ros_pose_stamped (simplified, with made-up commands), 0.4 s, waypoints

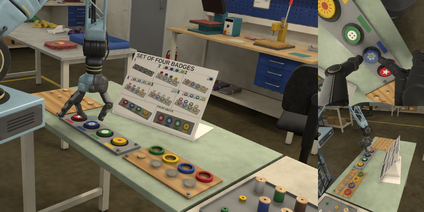R 610 70 53, -1 0 -100, -51 86 0, 42, tips 0 -35 176, 30 115 164, 0 31 178, -30 116 164. Camera -482 -787 615, 83 43 -34, 49 -87 9
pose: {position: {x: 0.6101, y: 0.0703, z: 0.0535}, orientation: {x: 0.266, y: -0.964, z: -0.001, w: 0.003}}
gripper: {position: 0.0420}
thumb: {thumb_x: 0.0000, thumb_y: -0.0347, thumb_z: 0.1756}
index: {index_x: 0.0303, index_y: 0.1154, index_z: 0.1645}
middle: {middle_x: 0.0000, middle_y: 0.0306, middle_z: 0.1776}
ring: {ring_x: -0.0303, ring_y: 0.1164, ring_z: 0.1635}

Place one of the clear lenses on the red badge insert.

pose: {position: {x: 0.6349, y: 0.1499, z: 0.0491}, orientation: {x: 0.303, y: -0.953, z: -0.002, w: 0.000}}
gripper: {position: 0.0270}
thumb: {thumb_x: 0.0000, thumb_y: -0.0335, thumb_z: 0.1749}
index: {index_x: 0.0303, index_y: 0.1157, index_z: 0.1639}
middle: {middle_x: 0.0000, middle_y: 0.0283, middle_z: 0.1770}
ring: {ring_x: -0.0303, ring_y: 0.1161, ring_z: 0.1637}
